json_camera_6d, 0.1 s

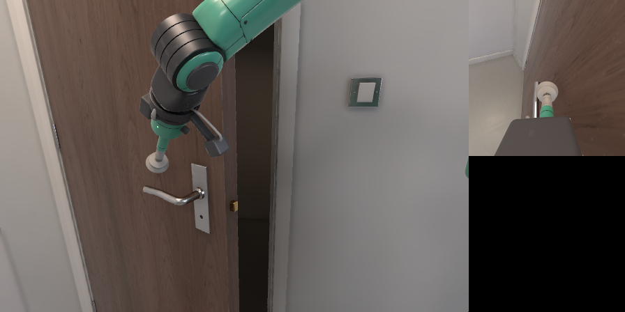R -153 14 518, -36 48 80, 54 -59 60, 40. Camera 1247, -2 -96 -29
{"arm": {"position": [-0.153, 0.014, 0.518], "rotation": [-0.757, -0.652, 0.045, 0.543, -0.589, 0.598], "gripper": 0.040}}

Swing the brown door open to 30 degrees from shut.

{"arm": {"position": [-0.151, 0.008, 0.473], "rotation": [-0.720, -0.693, 0.041, 0.559, -0.544, 0.625], "gripper": 0.040}}
